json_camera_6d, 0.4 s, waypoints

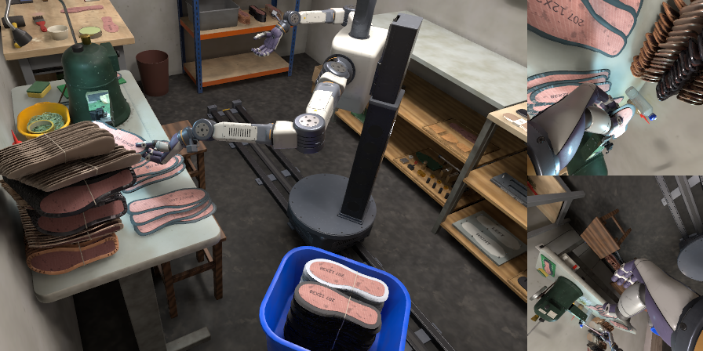R -40 -632 1942, -78 36 -51, -15 68 72, 47, tips 15 16 125, 21 78 125, 4 78 125, -13 78 122, -28 80 109. L -394 -88 1281, -97 -20 -12, 24 -82 -52, 0, tips 15 -39 124, 21 -54 126, 4 -53 124, -12 -49 121, -28 -51 109. Base. Camera 1706, 6 -76 -65
{"right": {"position": [-0.040, -0.632, 1.942], "rotation": [-0.608, -0.637, 0.473, -0.154, 0.679, 0.718], "gripper": 0.047, "thumb": [0.015, 0.016, 0.125], "index": [0.021, 0.078, 0.125], "middle": [0.004, 0.078, 0.125], "ring": [-0.013, 0.078, 0.122], "little": [-0.028, 0.080, 0.109]}, "left": {"position": [-0.394, -0.088, 1.281], "rotation": [-0.006, 0.534, -0.845, 0.239, -0.820, -0.520], "gripper": 0.000, "thumb": [0.015, -0.039, 0.124], "index": [0.021, -0.054, 0.126], "middle": [0.004, -0.053, 0.124], "ring": [-0.012, -0.049, 0.121], "little": [-0.028, -0.051, 0.109]}, "base": [0.000, 0.000, 0.000]}

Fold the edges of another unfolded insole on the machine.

{"right": {"position": [-0.040, -0.633, 1.942], "rotation": [-0.609, -0.637, 0.473, -0.155, 0.680, 0.717], "gripper": 0.047, "thumb": [0.015, 0.016, 0.125], "index": [0.021, 0.078, 0.125], "middle": [0.004, 0.078, 0.125], "ring": [-0.013, 0.078, 0.122], "little": [-0.028, 0.080, 0.109]}, "left": {"position": [-0.395, -0.091, 1.293], "rotation": [-0.011, 0.536, -0.844, 0.240, -0.818, -0.522], "gripper": 0.000, "thumb": [0.015, -0.053, 0.120], "index": [0.021, -0.046, 0.123], "middle": [0.004, -0.052, 0.124], "ring": [-0.012, -0.046, 0.120], "little": [-0.028, -0.051, 0.109]}, "base": [0.000, 0.000, 0.000]}
